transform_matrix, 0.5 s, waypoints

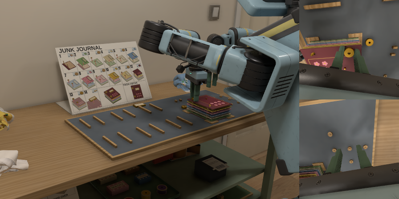R 571 -128 81, 0 0 -100, 11 -99 0, 36. L 459 96 83, 0 0 -100, 95 -31 0, 24. Base. Camera -486 1040 514, 76 -57 -32, -59 -81 3
right matrix: 0.994 0.113 0.002 0.571 0.113 -0.994 -0.001 -0.128 0.001 0.002 -1.000 0.081; gripper: 0.036
left matrix: 0.311 0.951 0.001 0.459 0.951 -0.311 -0.003 0.096 -0.003 0.001 -1.000 0.083; gripper: 0.024
base: 0.000 0.000 0.000

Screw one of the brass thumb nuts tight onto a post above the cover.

right matrix: 0.994 0.113 0.001 0.571 0.113 -0.994 -0.002 -0.128 0.001 0.002 -1.000 0.081
left matrix: 0.987 0.163 -0.003 0.460 0.163 -0.987 -0.003 0.095 -0.003 0.003 -1.000 0.082; gripper: 0.000
